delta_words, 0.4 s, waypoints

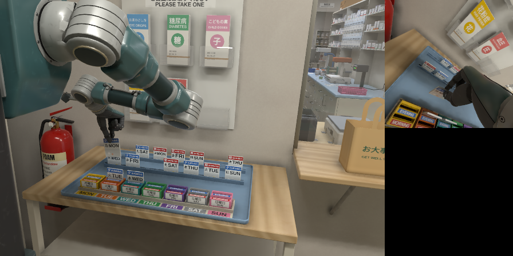R -282 349 1016, 12 99 -1, 31 -3 95, 0, tips 15 38 124, 17 53 125, 6 45 63, -10 41 57, -22 41 51. Base. Camera 527, 1 28 96, 100 -3 0

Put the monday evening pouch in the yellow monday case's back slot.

R left 57 down 17 near 41 tipnear 1 tipright 3t501511496i502489496m500500500r500500500l500501499 B500500500
